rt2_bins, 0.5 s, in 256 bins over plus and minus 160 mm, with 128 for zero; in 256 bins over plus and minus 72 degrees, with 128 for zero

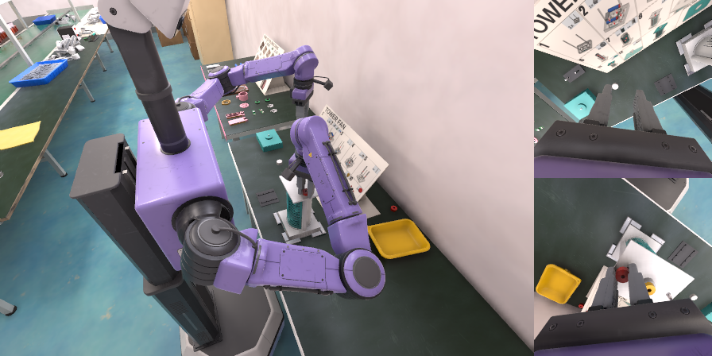R 366 -46 233, 0 0 -100, -64 77 0, 21. L 499 272 282, 0 -1 -100, -71 -71 1, 35. Base. Camera 113 -530 812, 19 70 -69, 94 -33 -7

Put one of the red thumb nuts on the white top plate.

0 128 128 128 128 128 127 158 128 128 128 128 128 128 159 128 128 128
